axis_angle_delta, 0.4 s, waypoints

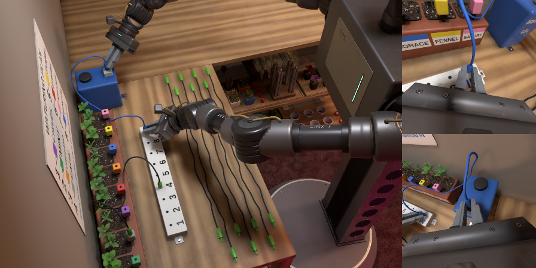R 770 -391 171, 63 48 -61, 61 -79 1, 11. L 667 -175 52, 72 -34 -60, -42 -91 1, 11. Camera 631 745 1196, -10 -60 -79, -99 17 -1

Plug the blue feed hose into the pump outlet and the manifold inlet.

right position: 0.2 0.0 -2.9; rotation: -0.27 0.95 0.16 3.4; gripper: 0.0
left position: 0.1 0.1 -2.8; rotation: 0.46 0.87 -0.17 3.2; gripper: 0.0
